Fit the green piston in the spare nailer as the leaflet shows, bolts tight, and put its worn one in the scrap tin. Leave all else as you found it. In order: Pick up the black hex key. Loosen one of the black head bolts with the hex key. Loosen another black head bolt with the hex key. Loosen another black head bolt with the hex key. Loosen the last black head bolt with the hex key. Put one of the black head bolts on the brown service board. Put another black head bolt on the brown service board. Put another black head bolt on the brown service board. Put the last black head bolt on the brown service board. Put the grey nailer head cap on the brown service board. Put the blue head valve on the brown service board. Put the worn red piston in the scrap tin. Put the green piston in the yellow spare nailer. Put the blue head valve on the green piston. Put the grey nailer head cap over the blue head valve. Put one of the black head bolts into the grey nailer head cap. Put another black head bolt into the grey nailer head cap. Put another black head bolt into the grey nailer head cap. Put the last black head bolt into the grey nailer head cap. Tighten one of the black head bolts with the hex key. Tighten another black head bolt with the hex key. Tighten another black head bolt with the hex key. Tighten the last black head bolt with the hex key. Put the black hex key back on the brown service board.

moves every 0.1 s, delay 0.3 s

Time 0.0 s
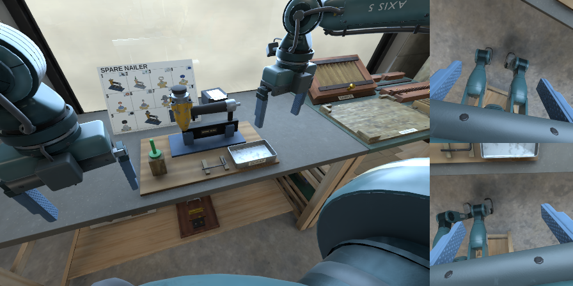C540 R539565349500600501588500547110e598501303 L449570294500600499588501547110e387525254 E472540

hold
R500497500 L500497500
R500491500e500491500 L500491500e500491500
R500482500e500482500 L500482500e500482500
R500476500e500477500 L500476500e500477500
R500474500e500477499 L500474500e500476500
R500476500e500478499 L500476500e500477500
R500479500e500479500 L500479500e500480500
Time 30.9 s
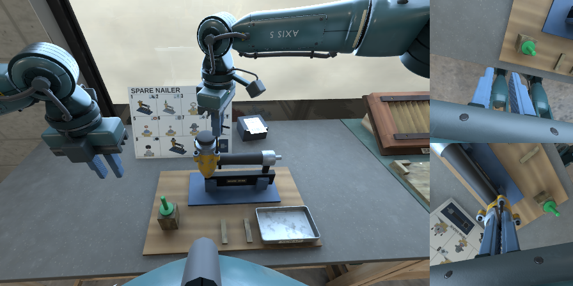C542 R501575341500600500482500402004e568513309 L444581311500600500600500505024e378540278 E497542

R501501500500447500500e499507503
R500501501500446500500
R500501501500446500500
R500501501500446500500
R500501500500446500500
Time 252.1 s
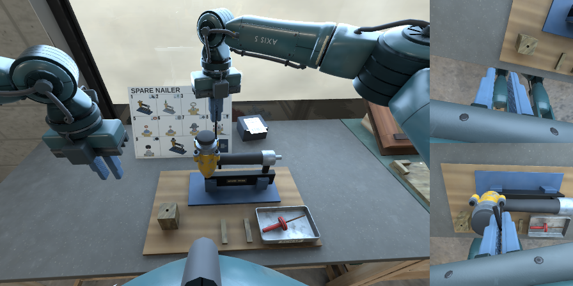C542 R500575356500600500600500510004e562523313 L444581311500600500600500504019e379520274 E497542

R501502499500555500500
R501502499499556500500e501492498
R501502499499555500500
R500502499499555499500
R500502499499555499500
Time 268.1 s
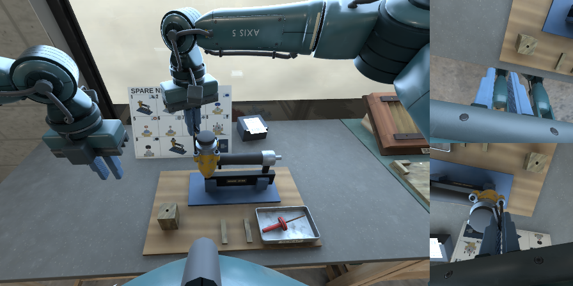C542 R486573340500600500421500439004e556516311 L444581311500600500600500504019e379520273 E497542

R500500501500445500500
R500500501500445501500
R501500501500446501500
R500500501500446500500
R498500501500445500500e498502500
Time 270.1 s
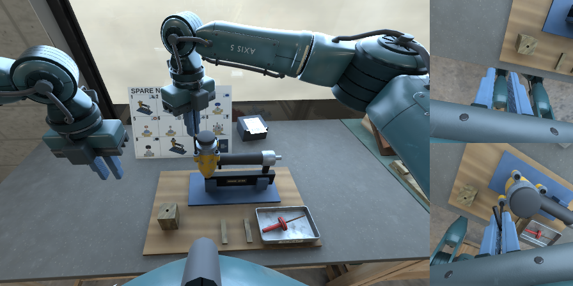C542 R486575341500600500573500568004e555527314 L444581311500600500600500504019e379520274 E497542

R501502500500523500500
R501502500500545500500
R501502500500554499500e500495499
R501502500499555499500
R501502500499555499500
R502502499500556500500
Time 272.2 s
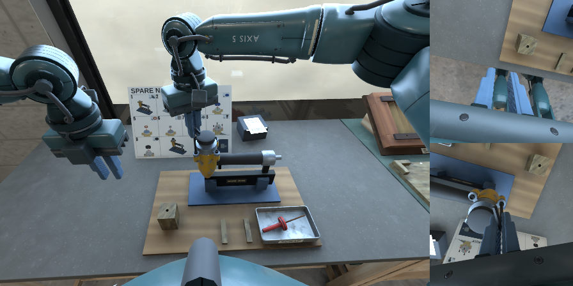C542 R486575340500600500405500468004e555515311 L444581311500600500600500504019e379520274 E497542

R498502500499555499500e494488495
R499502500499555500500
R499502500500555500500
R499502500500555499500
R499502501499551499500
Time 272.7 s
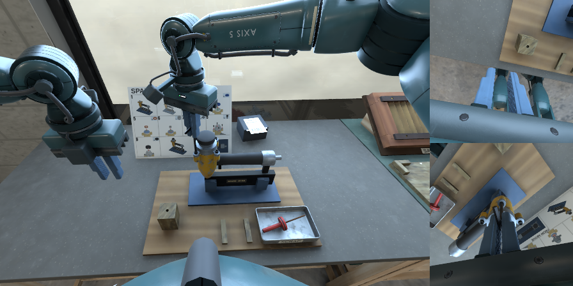C542 R486575340500600500423500564004e553510309 L444581311500600500600500504019e379520274 E497542

R500498500499533500500
R500494499500509500500
R500493499500480500500
R500496499500457500500
R500500500500448500500
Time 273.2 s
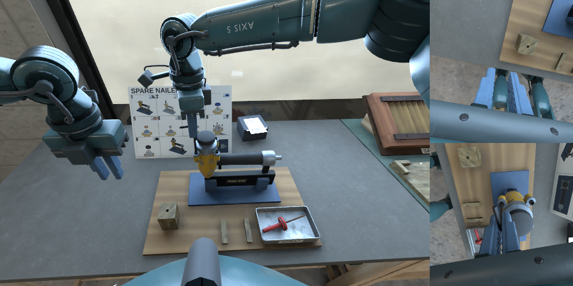C542 R485574340500600500480500598004e552506307 L444581311500600500600500504019e379520273 E497542

R501501500500446501500
R501500499500446501500
R501500499500446500500
R501500500500445500500
R501500501500445501500
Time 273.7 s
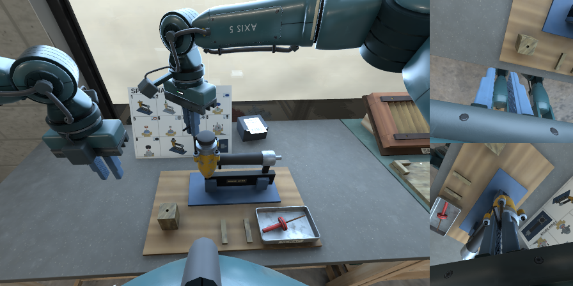C542 R486573340500600500410500544004e554511309 L444581311500600500600500504019e379520273 E497542

R501500501500446501500e503506502
R501500500500446501500
R500499500500446500500
R501500501500445500500
R501500501500445501500
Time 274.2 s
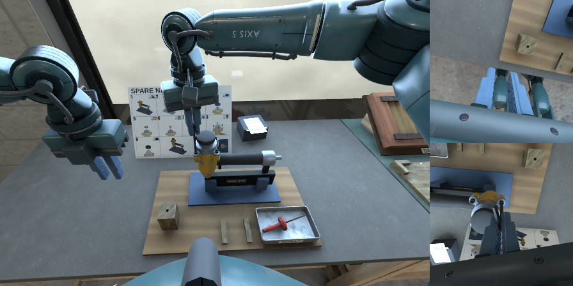C542 R486573340500600500415500447004e556515311 L444581311500600500600500504019e379520273 E497542

R501500501500446501500
R501500501501446501500
R500500501500445501500
R499501501500446500500e498504501
R498500501500446500500
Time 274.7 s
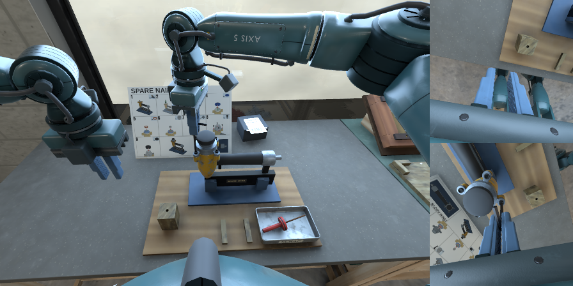C542 R487573341500600500490500401004e556519312 L444581311500600500600500504019e379520273 E497542

R499500501500445500500
R500500501500445501500
R499500501500446501500
R499500501500446500500
R498500500500445500500
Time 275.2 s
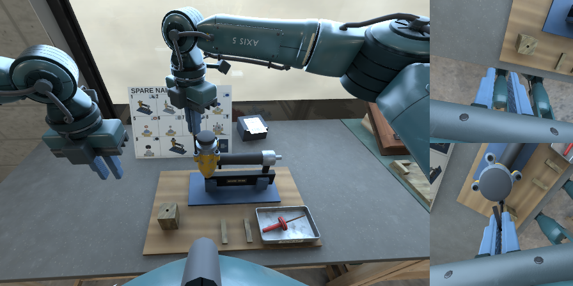C542 R486573341500600500585500448004e556523313 L444581311500600500600500504019e379520273 E497542

R499500500500445501500
R500500499501445501500e500501501
R499500498501449500500
R499502499500469500500
R500504501499489500500
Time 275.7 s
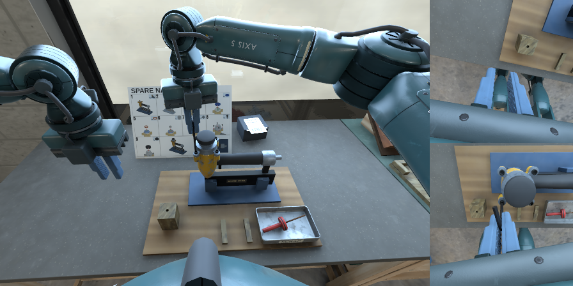C542 R486573341500600500589500545004e556526314 L444581311500600500600500504019e379520273 E497542

R501505501500498500500
R500506500
hold
R500502500
hold
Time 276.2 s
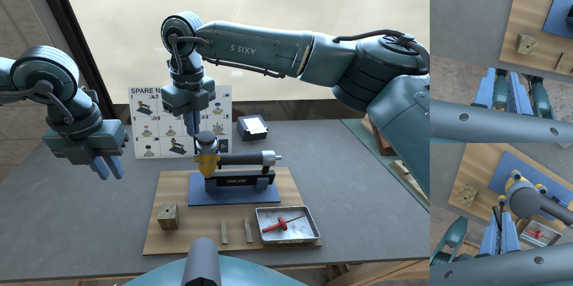C542 R485575341500600500573500568004e555527314 L444581311500600500600500504019e379520274 E497542

hold
R501502500500523500500
R501502500500545500500
R501502501499554499500
R501502500499555499500
R501502499500556499500
R502502499500555500500
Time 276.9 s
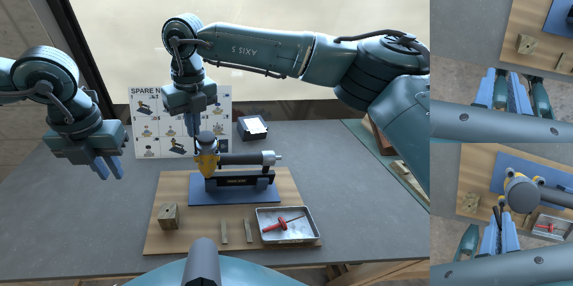C542 R486575341500600501591500542004e556527314 L444581311500600500600500504019e379520274 E497542

R501502500499555500500
R501502499499555500500e499493499
R500502498500556499500
R500502498500556499500
R501502499499555500500
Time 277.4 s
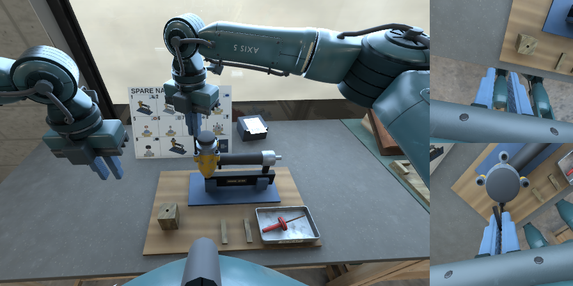C542 R486575341500600500584500446004e556525314 L444581311500600500600500504019e379520274 E497542

R500502499499556500500
R499502499499556499500
R499502498500555499500
R500502498500555500500
R499502498500556500500e499490497
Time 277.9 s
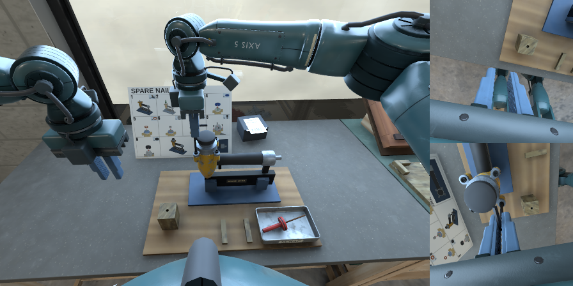C542 R487575341500600500498500400004e557521313 L444581311500600500600500504019e379520274 E497542

R498502499499555499500
R498502499499555499500
R499502499500555500500
R499502499500555500500
R498502500499555499500
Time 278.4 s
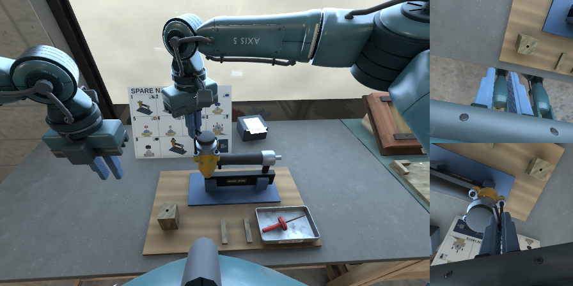C542 R486575340500600500414500450004e556517312 L444581311500600500600500504019e379520274 E497542

R498502500499555499500
R498502500500555499500
R499502500500556500500
R499502500500555500500
R500501501499551500500
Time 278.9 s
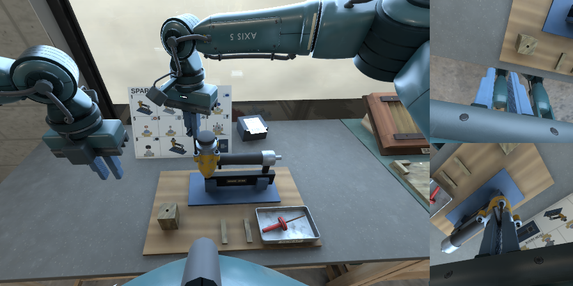C542 R486575340500600500411500546004e554513310 L444581311500600500600500504019e379520274 E497542

R499498501499533499500
R499494499500509499500
R500493499500480500500e501498499
R501496499500457501500e504503502
R501500500500448501500
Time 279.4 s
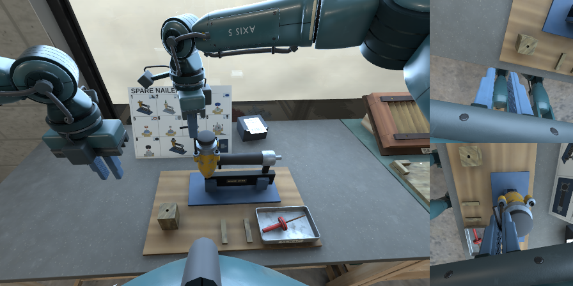C542 R485575341500600500480500598004e552509308 L444581311500600500600500504019e379520273 E497542

R501501499500446501500
R500500499500445500500
R501499500500445500500
R501500500500446501500
R502500500500446501500
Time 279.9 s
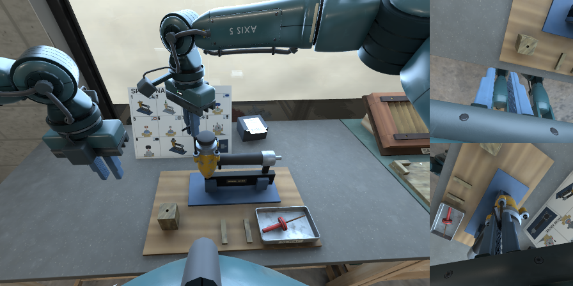C542 R486574340500600500415500553004e554512310 L444581311500600500600500504019e379520273 E497542

R501500501500446501500
R501500501500445501500
R501500500501445501500
R501500500501446500500e501504501
R500500501500446500500
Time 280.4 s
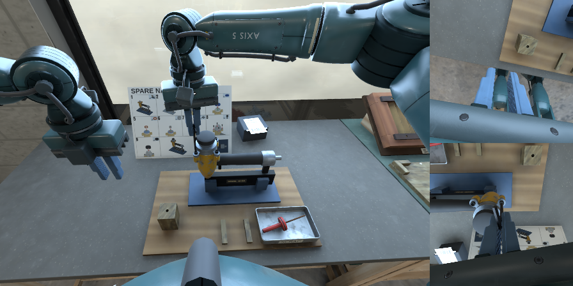C542 R486574340500600500410500456004e556517312 L444581311500600500600500504019e379520274 E497542

R500500501500446500500
R500500501500445501500
R501500501500445501500
R499500501500446500500
R499501501500446500500
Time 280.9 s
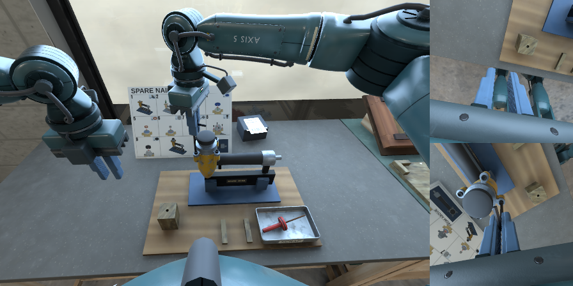C542 R487573341500600500491500400004e557521313 L444581311500600500600500504019e379520273 E497542

R499500501500446500500e498503501
R500500502500445501500
R499500501500445501500
R499500500500446500500
R499500499501446500500
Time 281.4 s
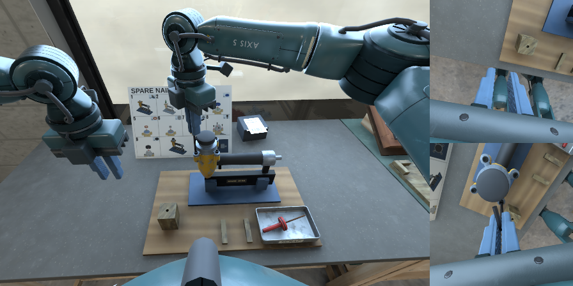C542 R486573341500600500573500431004e556523313 L444581311500600500600500504019e379520273 E497542

R498500500500445500500
R499500500500445500500
R499500499500449500500
R500501500500468501500
R500503500
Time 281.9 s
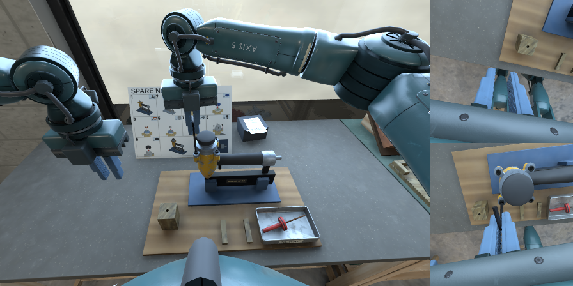C542 R486573341500600500597500526004e555526314 L444581311500600500600500504019e379520274 E497542

R500506500
R500506500
R500504500
hold
hold
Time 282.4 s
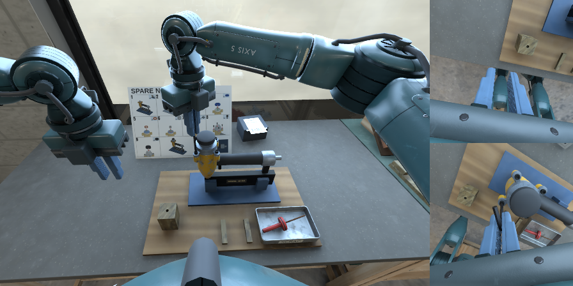C542 R485575341500600500573500569004e556529315 L444581311500600500600500504019e379520274 E497542

R500502500500522499500
R501502500500544499500e500494499
R501502500500552500500
R502502501499554500500
R502502500499554500500
R501502500499554499500
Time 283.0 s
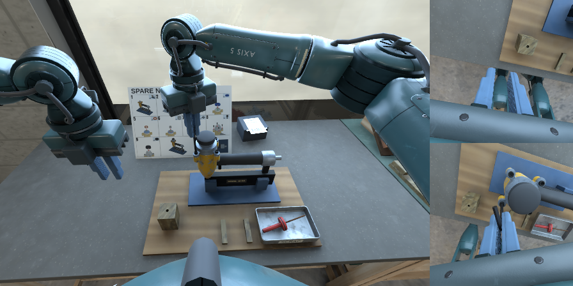C542 R486575341500600501594500534004e556527314 L444581311500600500600500504019e379520274 E497542

R501502499500553499500
R501502498500554499500
R501502498500554500500
R501502499499553500500
R500502499499554499500
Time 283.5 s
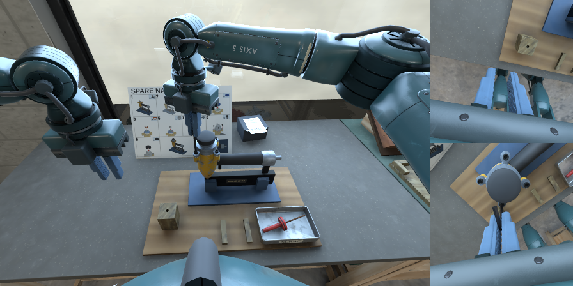C542 R486575341500600500586500449004e556525314 L444581311500600500600500504019e379520274 E497542

R500502499499554499500e499492498
R499502498500554499500
R500502498500554500500
R500502498500553500500
R499502499499554500500
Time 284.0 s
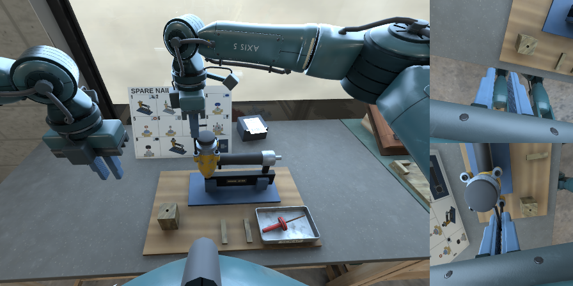C542 R487576341500600500494500400004e556521313 L444581311500600500600500504019e379520274 E497542

R498502499499554499500
R498502499499554499500
R499502499500554500500
R499502499500554500500
R499502499500554500500e496490497
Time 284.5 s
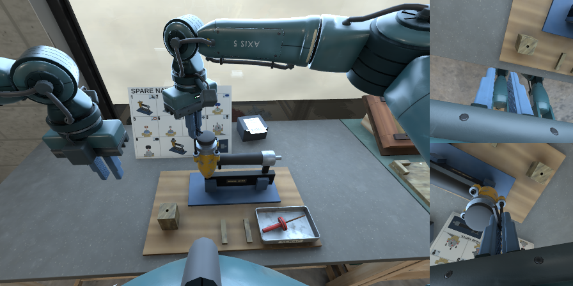C542 R486576340500600500413500450004e556518312 L444581311500600500600500504019e379520274 E497542

R499502500499551499500
R499502500499538499500
R499502500500523499500
R500502500500512500500
hold
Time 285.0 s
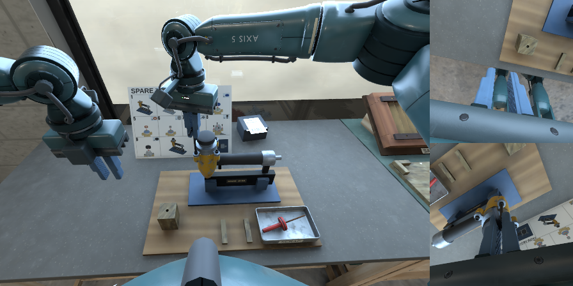C542 R486575340500600500406500534004e555514311 L444581311500600500600500504019e379520274 E497542

hold
R500502499500495499500
R500501499500490499500
R500498499500492499500
R500495500
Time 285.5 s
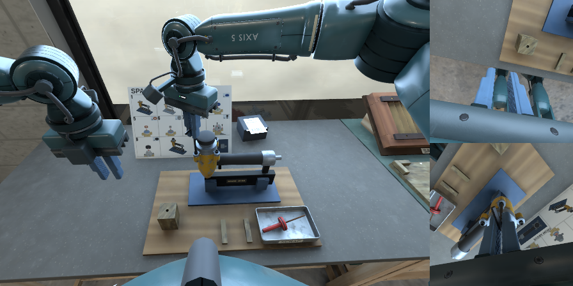C542 R486575340499600500414499551004e555514311 L444581311500600500600500504019e379520274 E497542

R500492500
R500492500500496500500
R500494501500475501500
R499496502500454501500
R497497504500444500500
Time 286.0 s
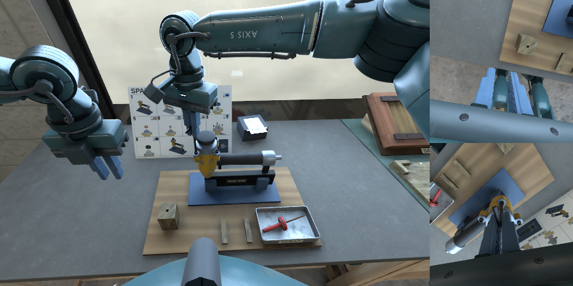C542 R486573340500600500409500542004e554513310 L444581311500600500600500504019e379520273 E497542

R495497507500442500500
R494498508500442500500
R495497511500441501500
R497497513500441501500
R497497515500441501500
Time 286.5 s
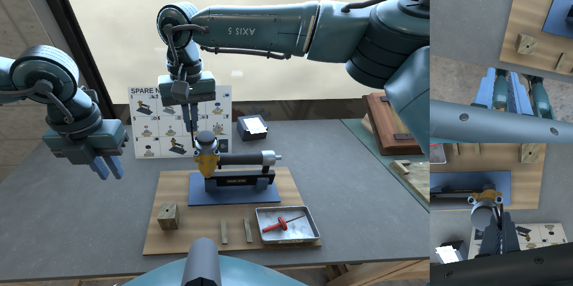C542 R485571342500600500406500466004e553517312 L444581311500600500600500504019e379520274 E497542

R499497515501441501500e491503501
R501497515501442501500
R504497514501442501500
R504497513500441500500
R504497511500441500500
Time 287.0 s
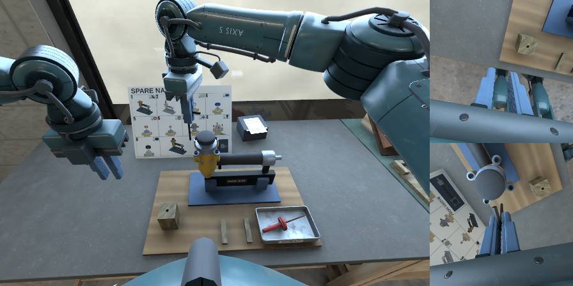C542 R483569349500600500498500400004e548521313 L444581311500600500600500504019e379520273 E497542

R504498508501443500500
R503499505501449500500
R502499503500456500500
R500500501500468500500
R500500500500480500500
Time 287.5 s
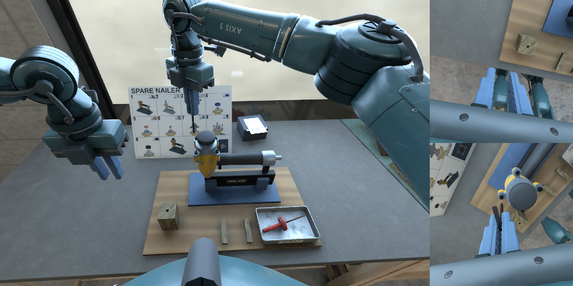C542 R485568355500600500581500442004e547523313 L444581311500600500600500504019e379520273 E497542

R500500500500490500500
R500500500500496500500
hold
hold
hold
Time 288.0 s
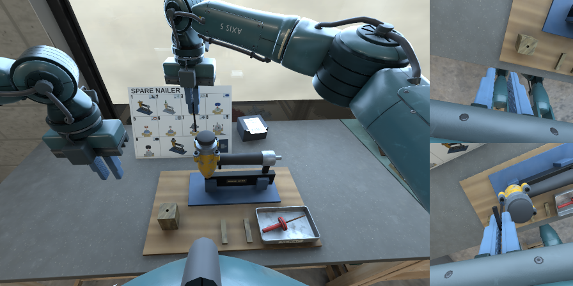C542 R485568356500600500600500491004e546524313 L444581311500600500600500504019e379520274 E497542

R500510500500497500500
R500518500500494500500
R501515501500495500500
R500507501
R500505500
